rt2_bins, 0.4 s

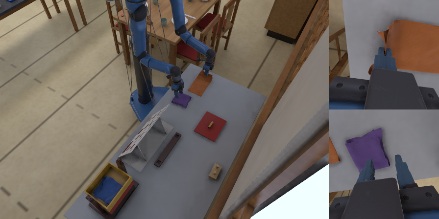R 416 -236 142, 18 0 -98, -1 -100 0, 44. L 460 150 54, 0 1 -100, -1 -100 -1, 2. Base. Camera 947 -1230 1531, -32 48 -82, 83 55 0

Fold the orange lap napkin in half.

0 128 128 128 128 128 128 137 128 113 142 137 127 128 255 128 128 128
